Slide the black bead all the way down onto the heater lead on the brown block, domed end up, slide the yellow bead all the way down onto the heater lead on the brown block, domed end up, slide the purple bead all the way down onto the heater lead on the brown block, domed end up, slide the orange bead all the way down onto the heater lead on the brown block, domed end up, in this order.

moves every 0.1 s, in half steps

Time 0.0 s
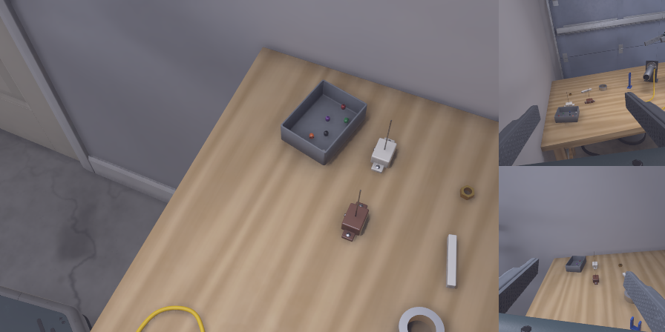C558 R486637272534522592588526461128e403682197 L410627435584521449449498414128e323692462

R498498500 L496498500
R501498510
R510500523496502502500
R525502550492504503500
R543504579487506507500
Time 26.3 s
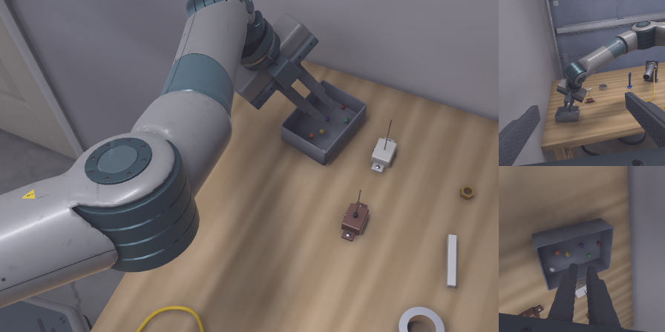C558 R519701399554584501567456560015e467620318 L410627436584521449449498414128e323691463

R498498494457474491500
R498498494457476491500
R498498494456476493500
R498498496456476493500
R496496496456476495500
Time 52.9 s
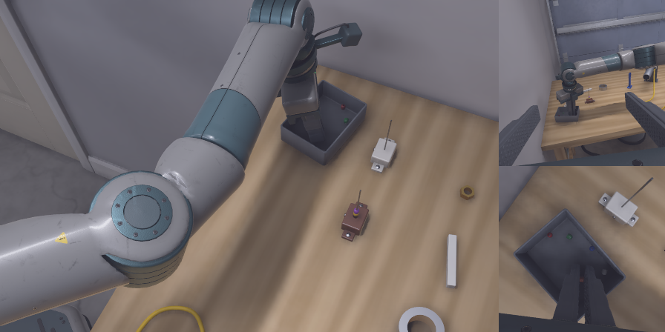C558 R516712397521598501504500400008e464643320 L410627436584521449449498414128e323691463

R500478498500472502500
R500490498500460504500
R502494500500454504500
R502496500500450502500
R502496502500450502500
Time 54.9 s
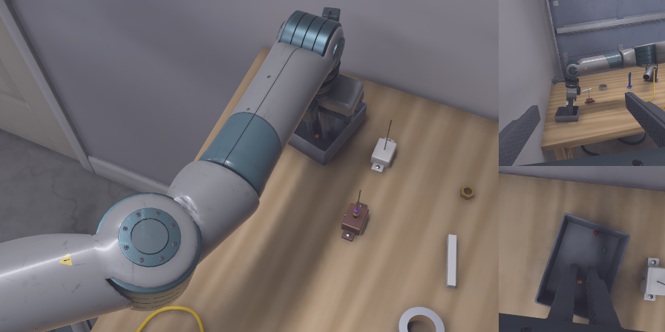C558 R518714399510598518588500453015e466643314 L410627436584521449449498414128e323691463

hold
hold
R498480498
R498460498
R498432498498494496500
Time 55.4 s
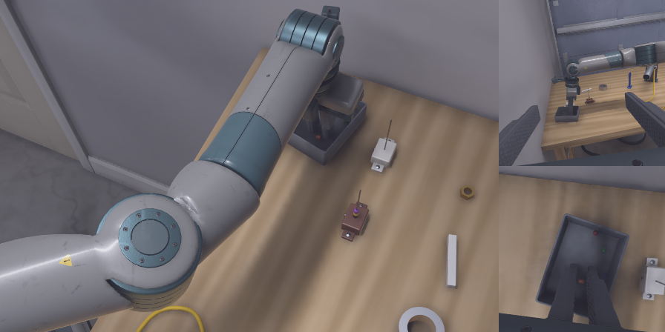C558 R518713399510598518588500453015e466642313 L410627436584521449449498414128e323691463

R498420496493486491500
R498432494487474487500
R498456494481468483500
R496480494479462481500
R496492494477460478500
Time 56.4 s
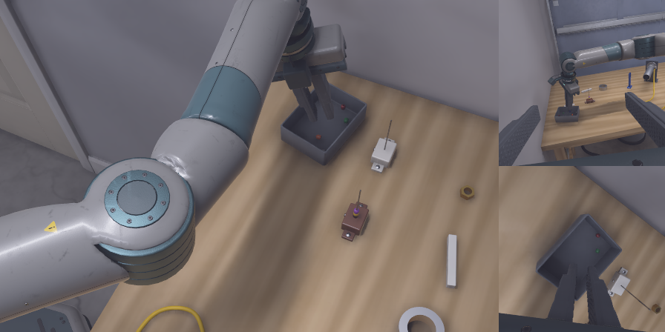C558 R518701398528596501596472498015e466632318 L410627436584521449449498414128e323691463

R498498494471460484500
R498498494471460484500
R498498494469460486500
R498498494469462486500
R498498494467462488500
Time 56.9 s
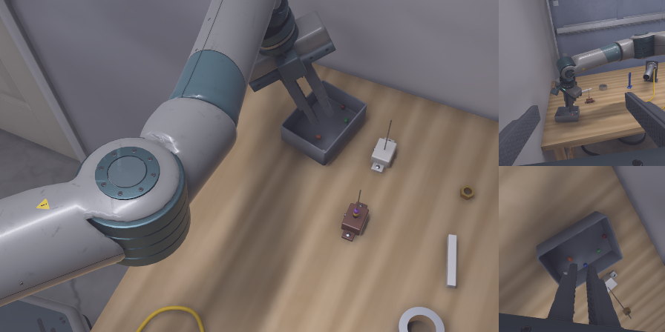C558 R518701397538592491589466530015e465630322 L410627436584521449449498414128e323691463

R496498494467462488500
R496496494465462490500
R496496494464464492500
R498496494463464491500
R498498494463466491500
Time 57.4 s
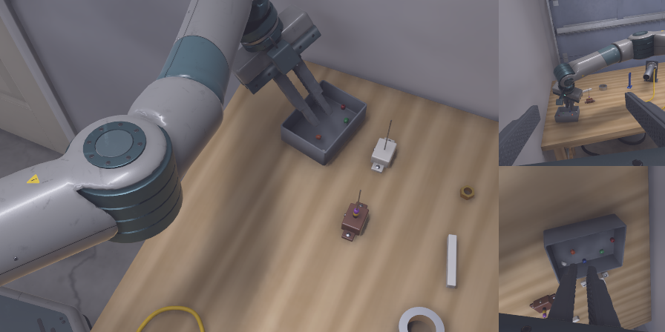C558 R517701397548586481575471559015e462629328 L410627436584521449449498414128e323691463

R498498494463466491500
R496498494462466493500
R498496494460468493500
R498496494460468495500
R498496494460470495500
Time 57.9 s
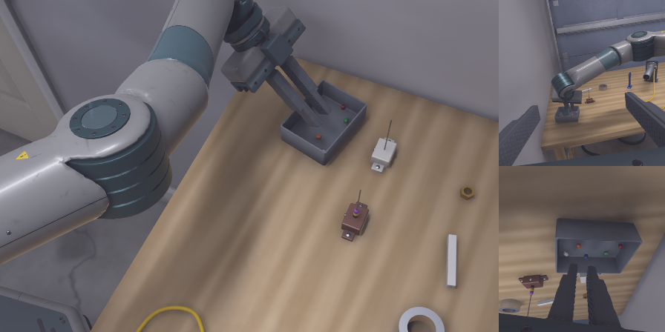C558 R517701396558577472558486581015e458628334 L410627436584521449449498414128e323691463

R498498494466476498500
R498498494474482498500
R498498496
hold
hold
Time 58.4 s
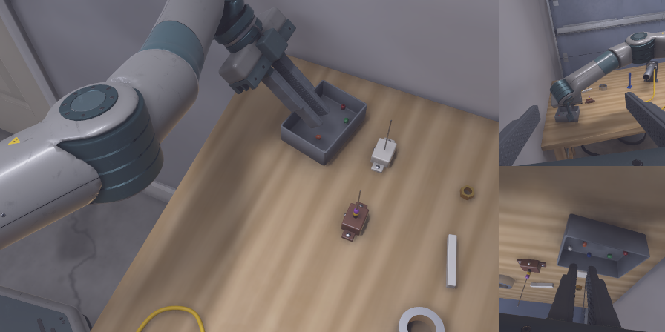C558 R517701396562571467547500588015e456629338 L410627436584521449449498414128e323691463

hold
hold
R500502496502498504500
R502510494505494508500
R509522493507492515500
R511536491511490519500
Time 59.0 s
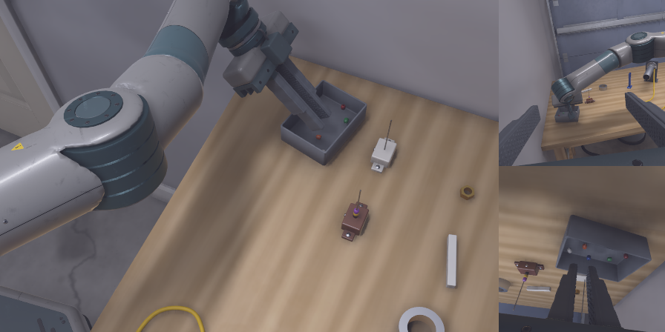C558 R518703395560574470545500589015e457629336 L410627436584521449449498414128e323691463

R506548494509492517500
R504554494
R498546498
R498532498
R498516498
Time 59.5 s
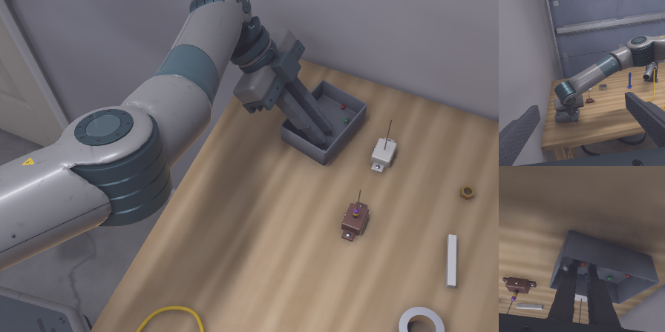C558 R519712395556579474542500591015e458633334 L410627436584521449449498414128e323691463

hold
hold
R498500496500500500492
hold
hold
hold
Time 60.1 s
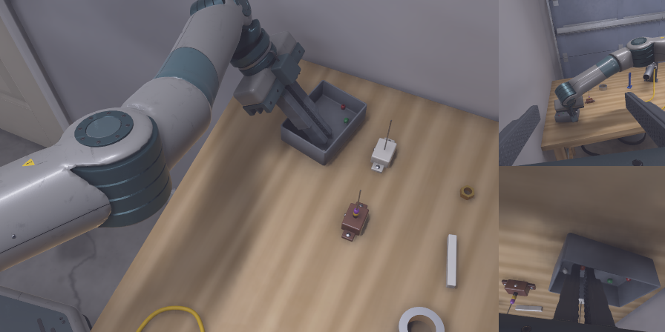C558 R519713395556579474542500591007e458634334 L410627436584521449449498414128e323691463

R498498498500500500497
R498498498500500500506
hold
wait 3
R500480496
R500458496
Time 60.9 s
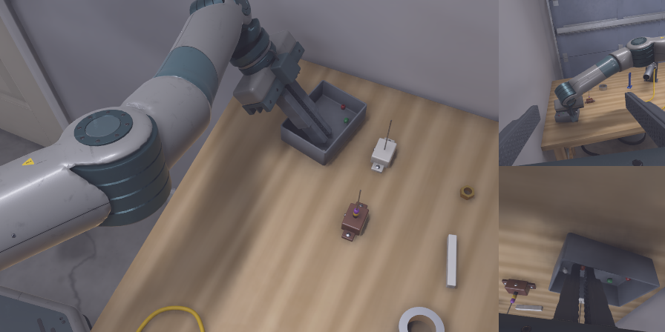C558 R519712395556579474542500591007e458634334 L410627436584521449449498414128e323691463

R500424496
R498400496502500500500
R501388488512504501500
R502394478522510504500
R504422468534514506500
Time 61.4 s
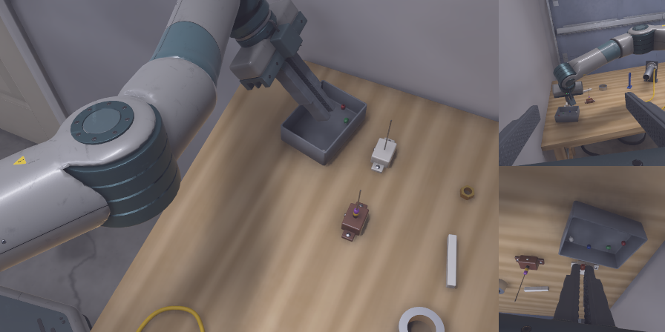C558 R519693394555581478544494589007e462623328 L409627436584521449449498414128e323691463

R507450462539518509500
R507474460543520511500
R507486460545520511500
R507492460545520511500
R507494460545520513500
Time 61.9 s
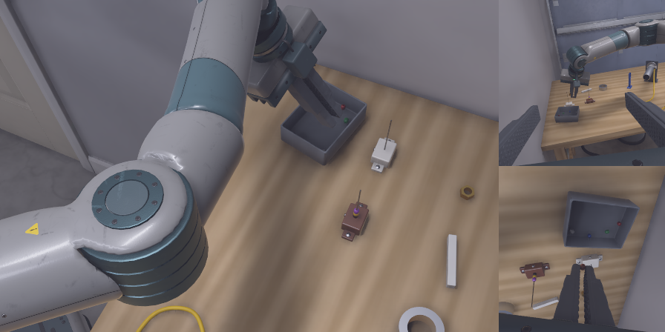C558 R521689386548588496557473578007e470619308 L410627436584521449449498414128e323691462

R507494458545522515500
R507494458545522515500
R507494458545522517500
R507494460543520517500
R507494460543520519500
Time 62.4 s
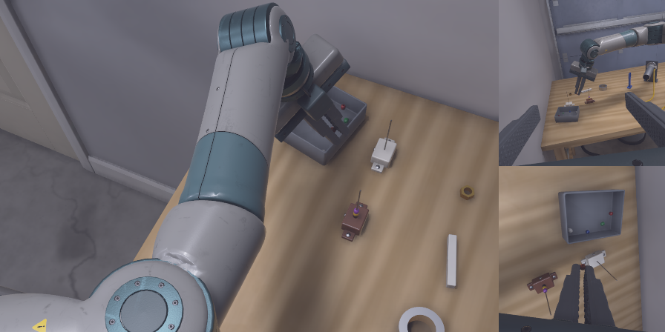C558 R522688380540591515569460560007e474623287 L410627436584521449449498414128e323691462

R507494460543520519500
R507494460541522521500
R507494460541522523500
R507494460541522523500
R507494460540520525500
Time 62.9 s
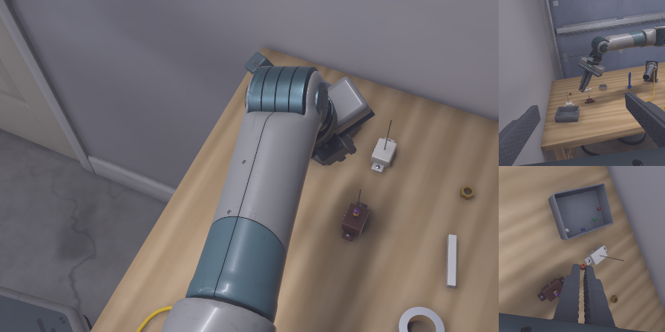C558 R524688372530589535582457537007e474629269 L410627436584521449449498414128e323691463

R507494460540520525500
R509494461540520527500
R507494460538520529500
R507494460538518529500
R507494462538518529500
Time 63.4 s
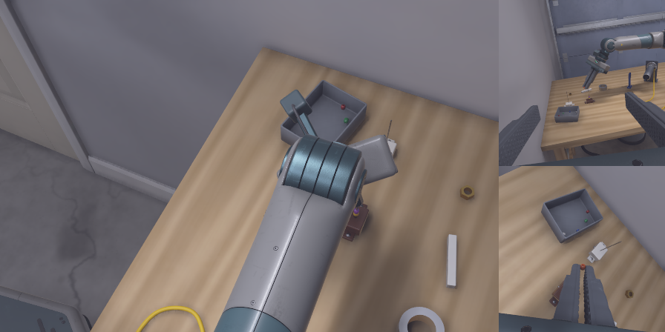C558 R525687364520581555594468513007e471635253 L410627435584521449449498414128e323691463

R507494460538518531500
R507494462536518533500
R507492460536516533500
R507494462534516532500
R506496466534514532500
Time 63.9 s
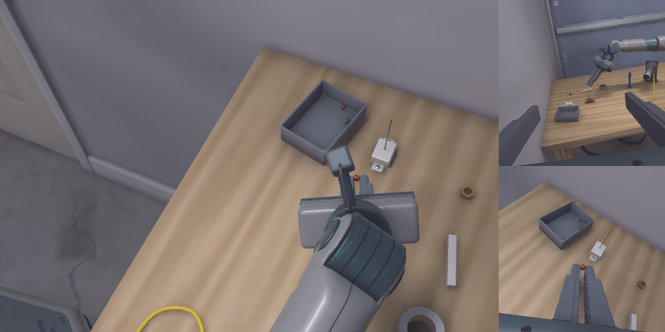C558 R527686358511570570599486498007e467642243 L410627435584521449449498414128e323691463

R507502482526512526500
R506508498519508519500
R503508508
hold
hold
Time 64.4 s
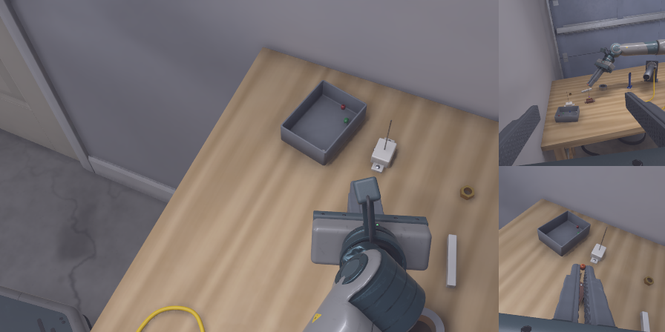C558 R528688356507562578600500491007e465646241 L410627435584521449449498414128e323691463

hold
hold
R498502500
R498506500
R498510502
R498510500
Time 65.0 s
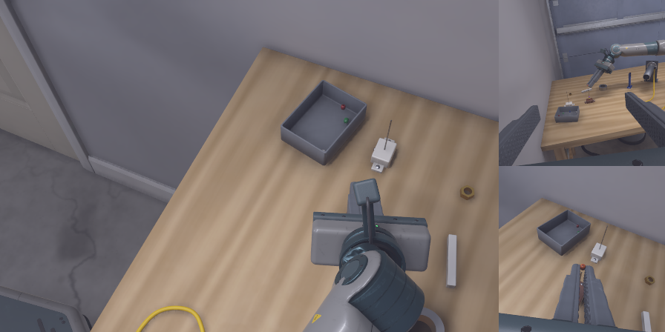C558 R528689357507562578600500491007e465647241 L410627435584521449449498414128e323691463

R498512500
R498512500
R498512500
R498512500
R498512500
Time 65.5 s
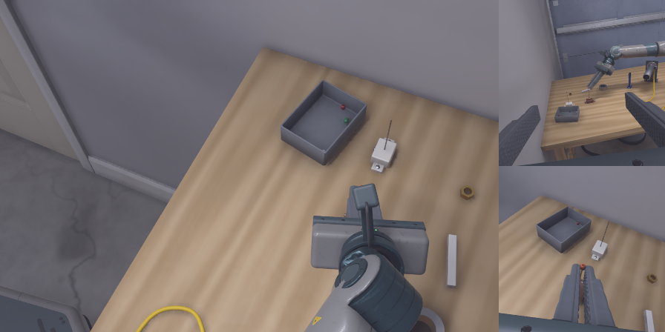C558 R528692357507562578600500491007e465648242 L410627435584521449449498414128e323691463

R498512500
R498512500
R498512498
R498510498
hold
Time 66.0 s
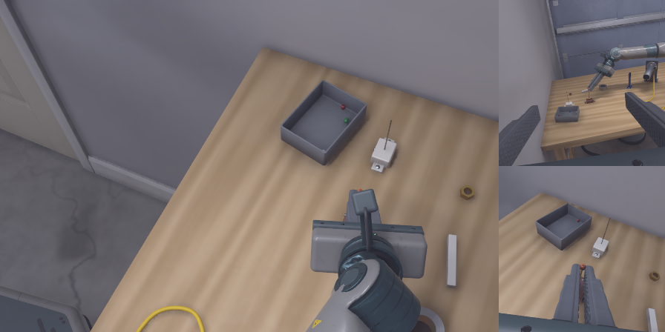C558 R528694357507562578600500491007e464650242 L410627435584521449449498414128e323691463

R498502500
hold
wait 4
R496496502
hold
hold
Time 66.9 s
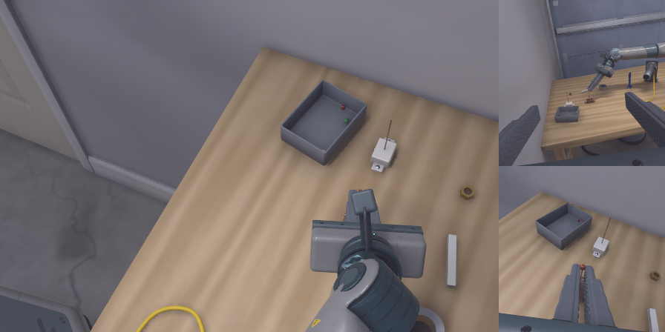C558 R528695357507562578600500491007e464650242 L410627435584521449449498414128e323691463

R498496500
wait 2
R498512500
R498526500
R498546500
R498556500
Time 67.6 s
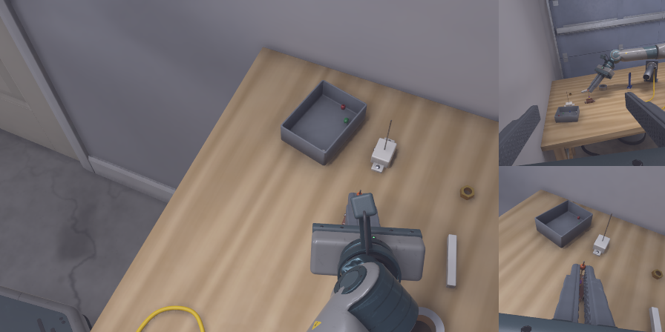C558 R528698357507562578600500491007e464651243 L410627435584521449449498414128e323691463

R496556500
R498546500498500500510
R498528500498500500508
hold
hold
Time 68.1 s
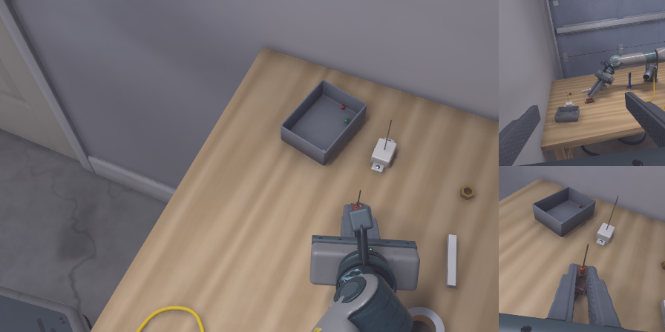C558 R528706357506562578600500492015e463655245 L410627435584521449449498414128e323691463

hold
hold
R497482490
R496460478
R493426457
R486400443500500500540
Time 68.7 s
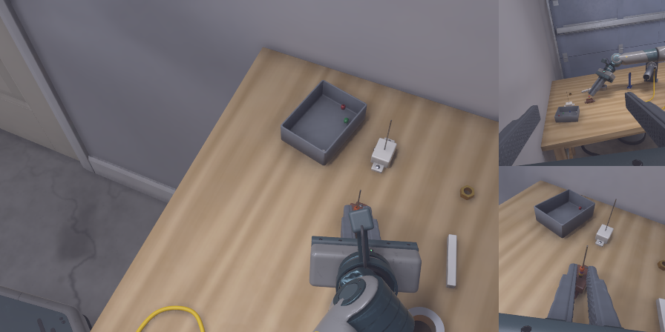C558 R528702354507563578600500491015e463653241 L410627435584521449449498414128e323691463

R473384432500500500540
R457380429500500500540
R437384431502500500540
R422394438502498500540
R423416451500498500533
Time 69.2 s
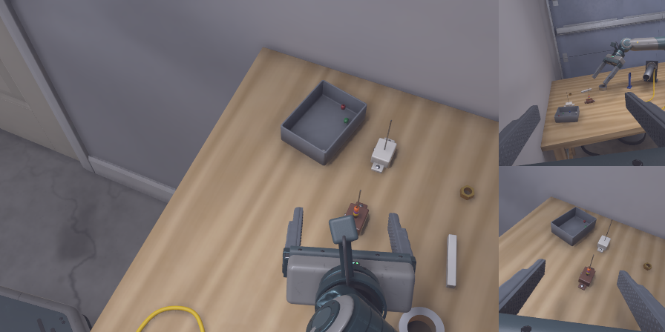C558 R520680341508562578600500491110e458642225 L410627435584521449449498414128e323691462

R434440463
R455464479
hold
hold
hold
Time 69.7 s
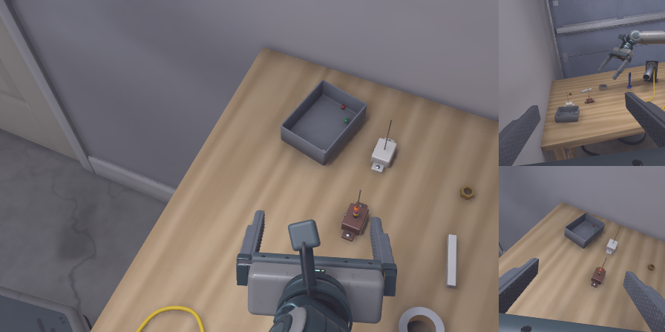C558 R512672337507563578600500491128e454638217 L410627435584521449449498414128e323691462

hold
hold
hold
hold
hold
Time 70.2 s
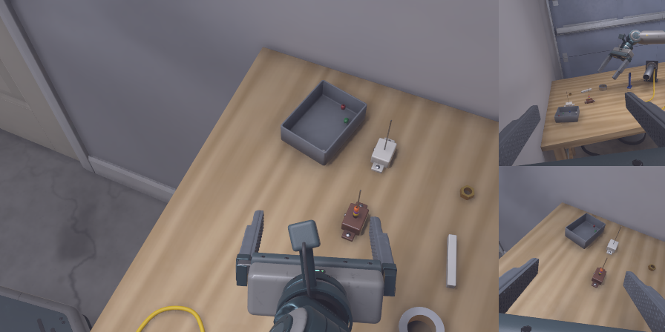C558 R512672336507562578600500491128e454638217 L410627435584521449449498414128e323691463

hold
hold
hold
hold
hold
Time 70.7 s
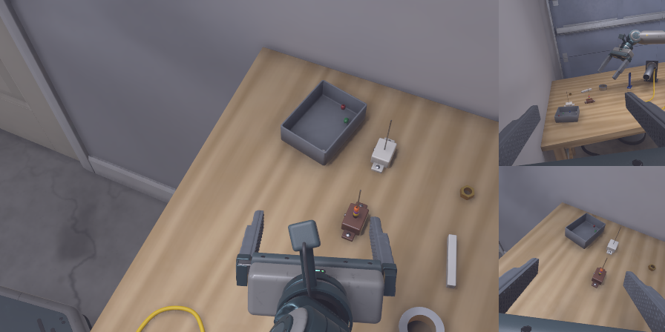C558 R512672336507563578600500491128e454638217 L410627435584521449449498414128e323691462

done
